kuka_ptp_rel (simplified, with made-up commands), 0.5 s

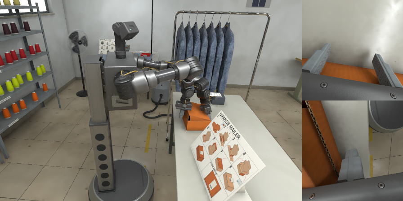R joints 104 -8 -133 91 -43 20 106, 467 -7 55, -12 1 -99, -99 12 12, 0. L joints 85 -11 -115 41 -57 1 -40, 689 -5 33, 32 -6 -95, -14 -99 1, 80. Torso joints 733. Base. Camera 53 -1151 795, 14 88 -45, 99 -15 2

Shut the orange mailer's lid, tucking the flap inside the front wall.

R: PTP_REL {A1 -5.18, A2 0.40, A3 0.77, A4 -4.26, A5 -2.12, A6 -0.40, A7 -3.71}
L: PTP_REL {A1 7.61, A2 6.85, A3 5.94, A4 18.75, A5 -7.11, A6 -4.65, A7 8.39}
